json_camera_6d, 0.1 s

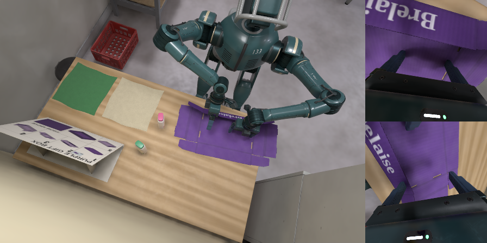R 138 -12 1075, -13 69 71, -19 69 -70, 110. L 300 59 1115, -6 37 93, 98 22 -2, 101. Base. Camera 1883, 5 -35 -94
{"right": {"position": [0.138, -0.012, 1.075], "rotation": [0.974, 0.225, -0.037, -0.186, 0.690, -0.700], "gripper": 0.110}, "left": {"position": [0.300, 0.059, 1.115], "rotation": [0.211, -0.903, 0.374, 0.975, 0.219, -0.023], "gripper": 0.101}, "base": [0.000, 0.000, 0.000]}

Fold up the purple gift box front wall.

{"right": {"position": [0.140, -0.020, 1.063], "rotation": [0.973, 0.226, -0.038, -0.185, 0.680, -0.710], "gripper": 0.110}, "left": {"position": [0.302, 0.061, 1.132], "rotation": [0.216, -0.910, 0.355, 0.975, 0.223, -0.022], "gripper": 0.101}, "base": [0.000, 0.000, 0.000]}
